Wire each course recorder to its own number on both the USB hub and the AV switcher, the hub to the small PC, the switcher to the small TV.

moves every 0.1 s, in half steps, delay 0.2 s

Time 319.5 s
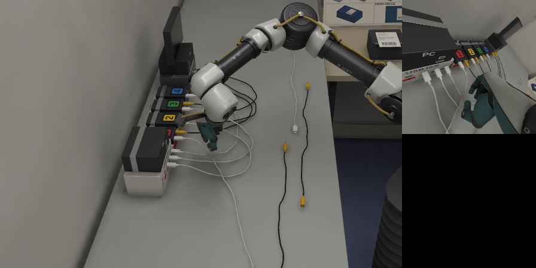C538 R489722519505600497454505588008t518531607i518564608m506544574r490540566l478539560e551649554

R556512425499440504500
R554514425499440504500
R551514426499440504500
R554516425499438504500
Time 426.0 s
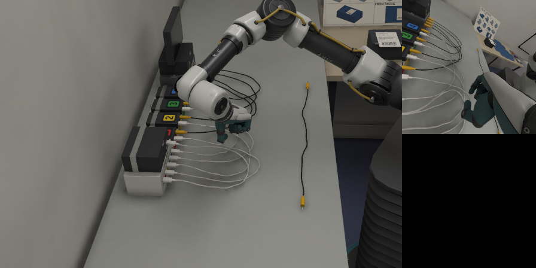C538 R505712517493600506563500578007t518531606i518563607m507543574r490540566l478539559e535642553

R594540497511536510500
R596544495513538511500
R596550495514538509500
R596556495516538509500
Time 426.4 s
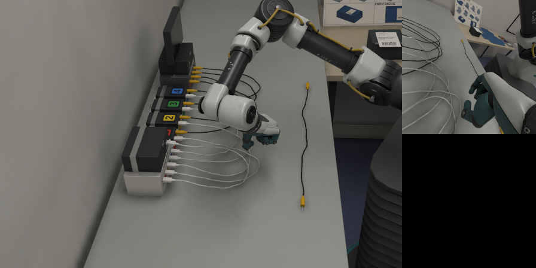C538 R523720516487598517579500561007t518531606i518563607m507543574r490540566l478539559e534645557

R585556496514536509500
R568548499513528506500
R544534500508520502500
R521516499
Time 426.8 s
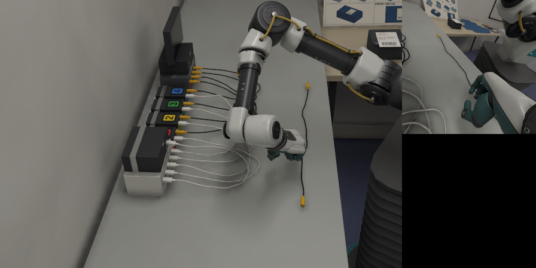C538 R539731516486594530591500541007t518531606i518563607m507543574r490540566l478539559e532648553

hold
hold
R502496501
B499500499
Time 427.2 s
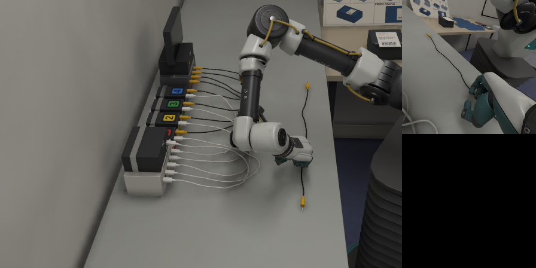C538 R542733516488594532593500537007t518531606i518563607m507543574r490540566l478539559e531648552

B495498490
B486494473
B477490454
B470488442
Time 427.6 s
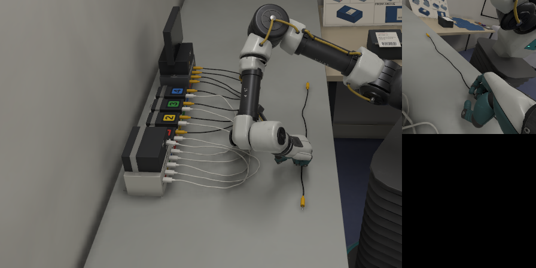C538 R542733520489594532594499534007t518531606i518563607m507543574r490540566l478539559e533649559

B467487436
B469488440
R504496495502500501500 B475490450
B483493467
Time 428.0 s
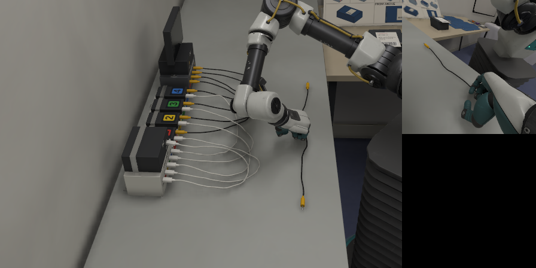C538 R549733554494594533598500517007t518531606i518563607m507543574r490540566l478539559e546649592

B492496483
B494496486
B489491473
B481484455
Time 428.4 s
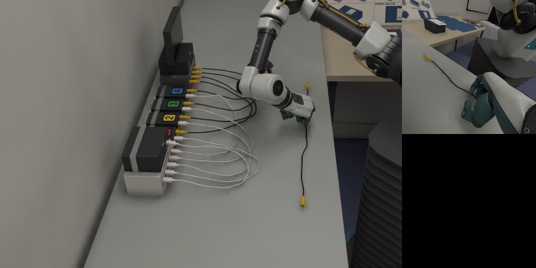C538 R553733565497594534599500510007t518531606i518563607m507543574r490540566l478539559e552648603

B474480441
B471478436
B473480441
B479483452
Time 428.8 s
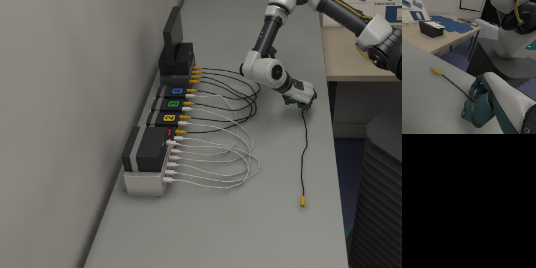C538 R563733597503594533600500493007t518531606i518563607m507543574r490540566l478539559e568650632

B487490468
hold
hold
hold
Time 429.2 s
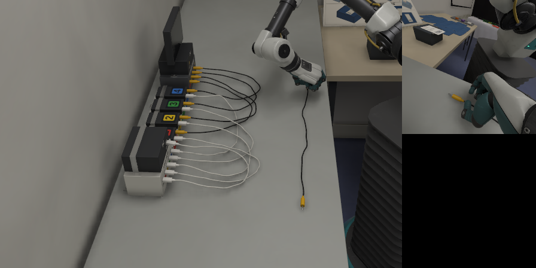C538 R570733609505594533599500485007t518531606i518563607m507543574r490540566l478539559e578648646

hold
hold
hold
hold
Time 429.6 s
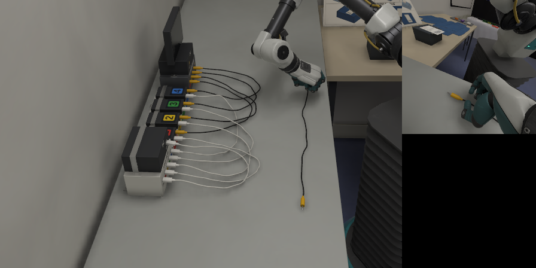C538 R569733608505594534599500485007t518531606i518563607m507543574r490540566l478539559e578649646

hold
hold
hold
hold
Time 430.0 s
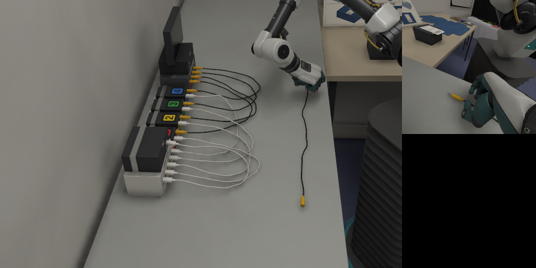C538 R569733608505594534599500485007t518531606i518563607m507543574r490540566l478539559e578648645

R503510516500502500500
R505524529500504500500
R505534529500504500500
R504532520
R504520508
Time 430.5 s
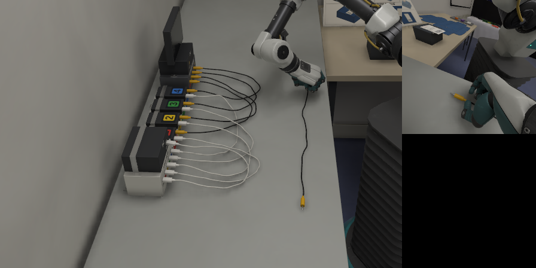C538 R570738613506594533599499483007t518531606i518563607m507543574r490540566l478539559e580656651

hold
R503498499
Rt499504500i500495500
hold
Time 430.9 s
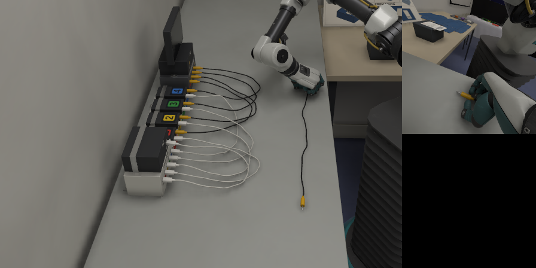C538 R570740614506594534599500483007t518531606i518563607m507543574r490540566l478539559e580658652

hold
Ri501495500
Rt500501501
Rt500498500i500501500
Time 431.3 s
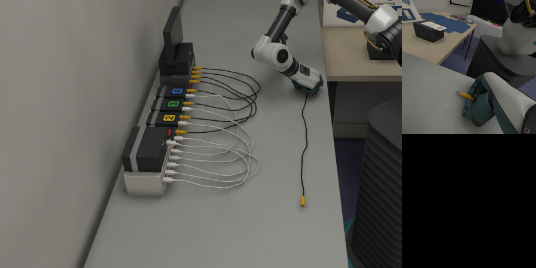C538 R570740614506594534599500483001t518535606i518558608m507543574r490540566l478539559e580658652

Rt500500499i500499499m500500499r500500499
Rt500502498i500498498m500500497r500500497l501500497
Rt500502499
Rt500503499i500497499m500500497r500500497
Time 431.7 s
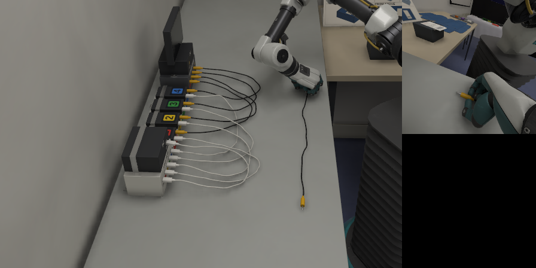C538 R570740614506594534599500483001t518534605i519557607m507543573r490540565l479539559e580658652

Rt500502500m500500497r500500497l501501497
Rt500501500i500499500m500500497
Ri500499500r500501498l500501499
Rm500501499
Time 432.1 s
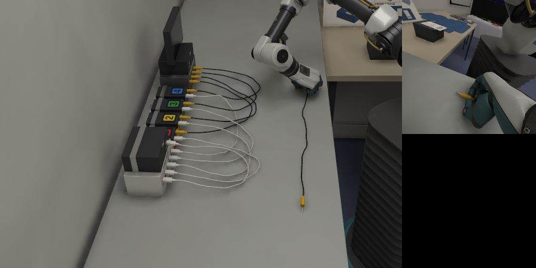C538 R570740614506594534599500483000t518535605i519556607m507543569r490540561l479539555e580658652

hold
Rt500502499i500497499m500500501r500501500
R503492499t501507497i501493497
R500484500t501512494i502489494m500500499r499501499l500501499
R494462504501490503500t502513493i503488493m500500497r499501498l500501498
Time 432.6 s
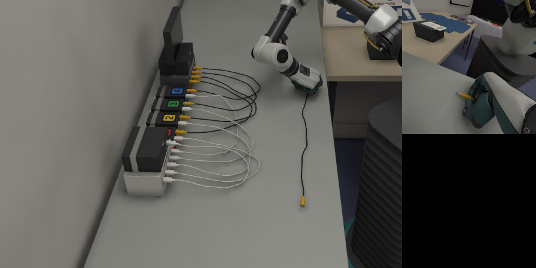C538 R570740614506594534599500483000t518535605i519556607m507544568r490541560l479540555e580658652

R488440511501478504500t502514493i503487493r500501497
R475422519500460506500i503487492m500500497l500501498
R461416529499446508500r500501498l500501498
R448422536499438508500t502517490i503484489m500501498
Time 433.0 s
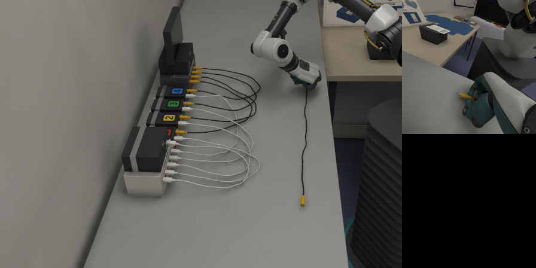C538 R568732616501594534600501493000t518536605i519555608m507544566r490542558l478541553e583654653

R442434538498436508500t502520488i504482487
R429450538498436508500t503522485i505479484
R420464539497436510500t504524482i505477481r500500499
R409476542497438510500t504526480i506475478
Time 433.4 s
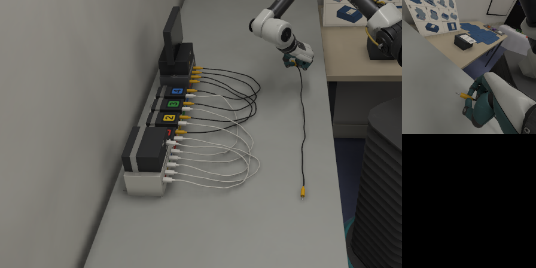C538 R556718623482594528594507534000t518537606i519556608m507545563r490543556l478542551e588645652

R402488542496438507500t505528479i507474477
R396502542494442504500
R392512541494444506500t504527479
R389522538494448506500
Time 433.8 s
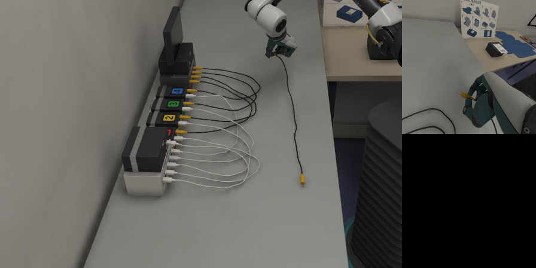C538 R534715632468594513567514573000t518538606i518556608m507545563r490543556l478542551e590645653

R392526536494452504500
R392530535494456504500
R390534534494458504500
R393538533494460504500
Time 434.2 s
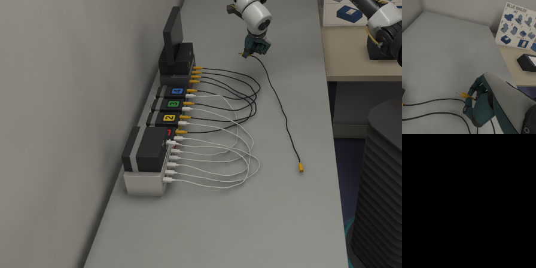C538 R515719638464593499543518589000t518538606i518556609m507545563r490543556l478542551e586647651

R396538529497464503500
R410532524497472503500t504526479i507473475
R432524516497482503500
R462514509497490503500
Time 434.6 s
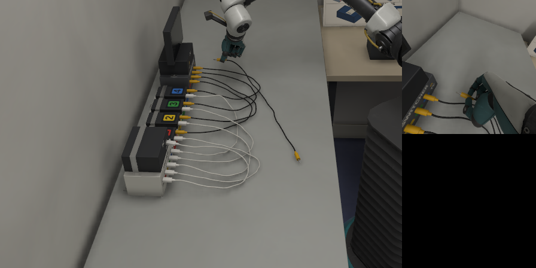C538 R492728645465593486516521596000t518538606i518556609m507545563r490543556l478542551e577648643

hold
Rt504525481i507474476m500501499
Rt503521485i506477480m500501498r500501499l500500499
Rt502517488i505480484m500501497r500501498l500501498
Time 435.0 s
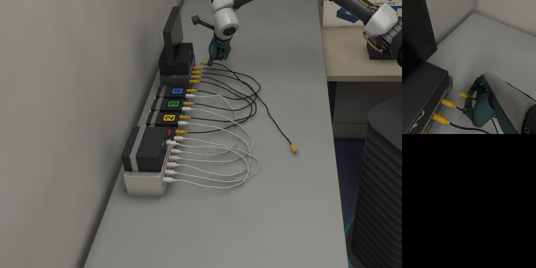C538 R486730646465592483512522597000t518538606i519556609m507545563r490543556l478542551e574649641

Rt502513492i504484488
Rt501512493i503485489m499500500
Ri503486490m500500501r499500501l500499501
hold
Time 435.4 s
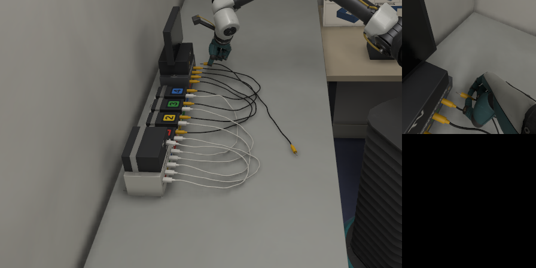C538 R486730646465592483512523597000t518537606i519556608m507546560r490544554l478543549e574649641

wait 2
Rm500499501
R503496499
R495496503501504498500
R486496504501506498500
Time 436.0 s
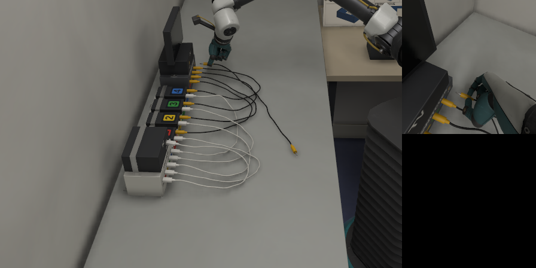C538 R486730646465592483512523597000t518537606i519556608m507545562r489544555l477542550e574649641

R484496503
R487496500500502500500
R494496500
R496494501
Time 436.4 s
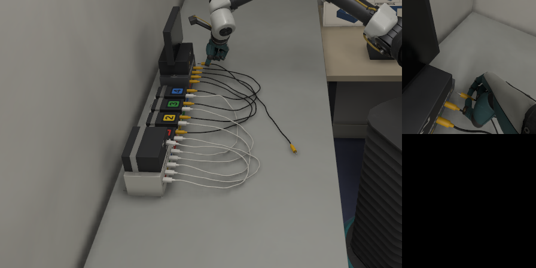C538 R484730647465592484515522596000t518537606i519556608m507545562r489544555l477542550e570650637

hold
R498496499
R498496499
R496496499
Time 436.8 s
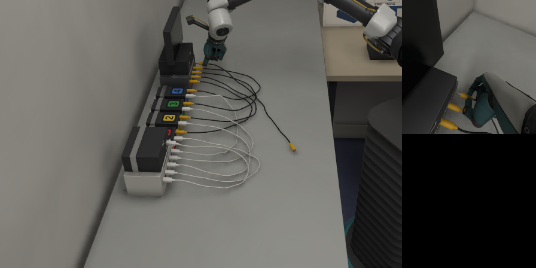C538 R482730647465592484515522596000t518537606i519556608m507545562r489544555l477542550e569650636

R496496501
hold
R500494500
Rt502514493i503484488
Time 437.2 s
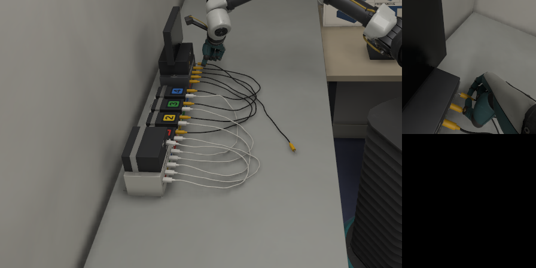C538 R481730647466593484515522596000t518537606i519556608m507545562r489544555l477542550e568650635

Rt503517491i504482486l501500501
Rt503520488i504480483
Rt504523485i506477480
R500496500t505526481i507475476
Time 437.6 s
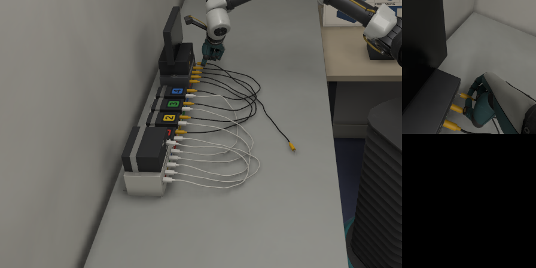C538 R481730647465592484515522596000t518537606i519556608m507545562r489544555l478542551e568650635

R496496501t505527480i507474475
R492496499
R489498501t505527481
hold
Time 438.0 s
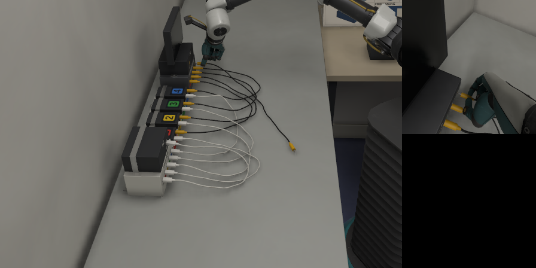C538 R480730647466592484515522596000t517537605i519556608m507545562r489544556l478542551e568651634

R494496500
R494494500
hold
R494496500
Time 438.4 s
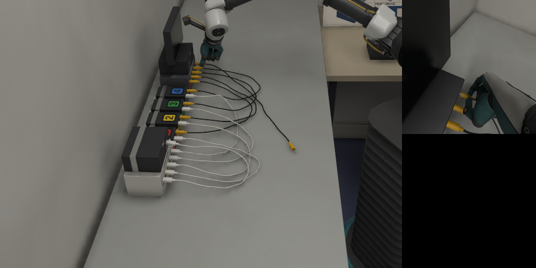C538 R479730647466592484515522596000t517538605i518556608m507545562r489544556l478542551e567651633

hold
R494496500
hold
R494496500
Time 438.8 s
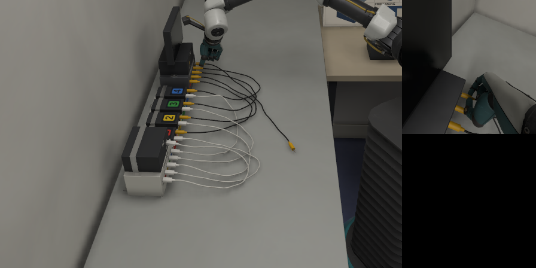C538 R479730647465592484515522596000t516538605i518557608m507545562r489544556l478542551e566652633

hold
R492496499
Rt507525482i508472473
R494494500
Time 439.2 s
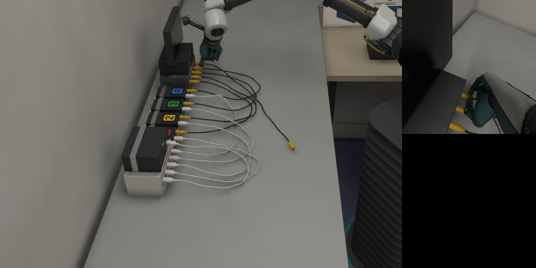C538 R479730647465592484515522596000t516538605i518557609m507545562r489544556l478542551e566652633

hold
hold
hold
R503496499t504515492i504482487
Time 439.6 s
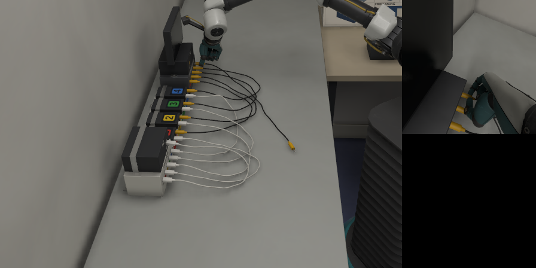C538 R478730647466593484516522596000t516538605i518557608m507545562r489544556l478542551e566652633

R507496498t500501499i500498499
Rt500498500i500502500
R507496498t499497500i499504500
hold
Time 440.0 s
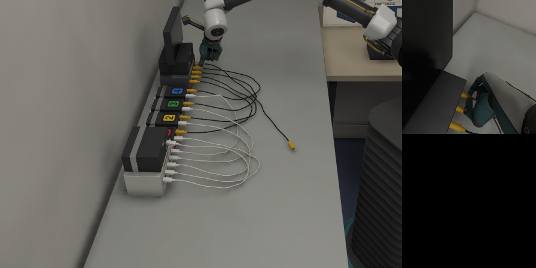C538 R478730647465592484515522596000t517537605i518558608m507545562r489544556l478542551e567651633

R507496498i500502500
R507494498t500499500i500501500m500499503r500498502l500499502
R509496499t501499501m500498507r500499504l500499503
R513496500t501499501m500498508r500499504l501498505
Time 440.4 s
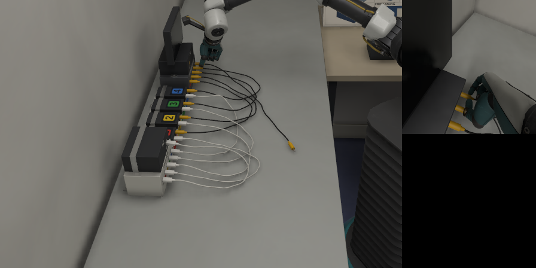C538 R479730647465592484515522596003t516535605i518561608m507545563r489543556l478542551e567651634

R516498501t501499501i500500499m499499507r501497504l501499503
R519498500m499501505r501498504l501498503
R517498499r500498504l501499503
R511498499r500500502
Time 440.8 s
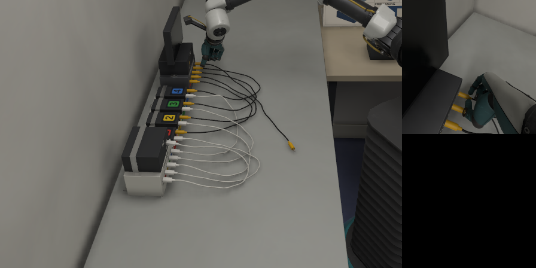C538 R481730647465592484515522596003t517534606i518561608m506542571r490540561l478540556e569650636

Rm500500501r500500502
Rm500500501r500500502l500500502
Rt500504500i500495500r500500502
hold
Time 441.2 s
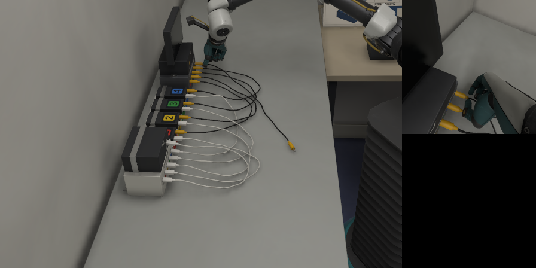C538 R482731647465592484515522596004t517533606i518561608m506543574r490540565l479539559e569650637

Ri500495500
Ri501495500
Rt501497500i501495500
Ri501495500
